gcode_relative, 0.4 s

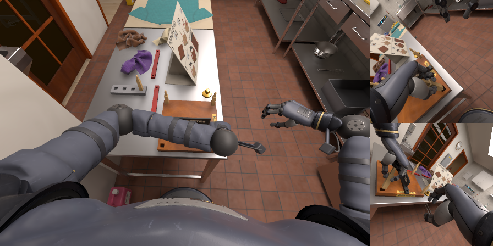R 449 -298 173, 25 33 -91, 55 73 42, 34, tips 15 22 125, 24 71 126, 6 72 125, -10 40 66, -21 39 60. L 373 -116 110, -3 -1 -100, -99 15 3, 11, tips 14 -34 124, 23 -59 125, 6 -62 125, -10 -43 56, -22 -42 51. Base. Head 5 60. Camera 117 6 675, 50 4 -87, 9 -100 0

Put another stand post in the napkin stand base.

T2 G91 G1 X-0.1 Y0.2 Z-5.8 A-0.2 B0.2 C-0.5 S0.0
